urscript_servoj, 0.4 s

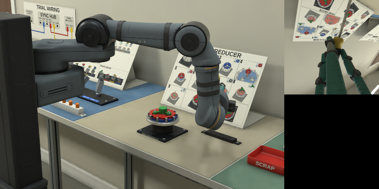R joints 41 20 83 90 55 105 -83, 599 -266 173, 86 50 -6, -32 45 -83, 44. Torso joints 891. Base. Camera -650 -1079 655, 69 65 -32, 69 -72 1
servoj([0.7225, 0.3572, 1.4465, 1.5749, 0.9517, 1.8276, -1.4438])
rq_move(167)
set_torso([0.891])
set_base([0.000, 0.000, 0.0000])

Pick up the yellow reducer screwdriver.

servoj([0.7232, 0.3545, 1.4708, 1.5527, 0.9524, 1.8297, -1.4469])
rq_move(185)
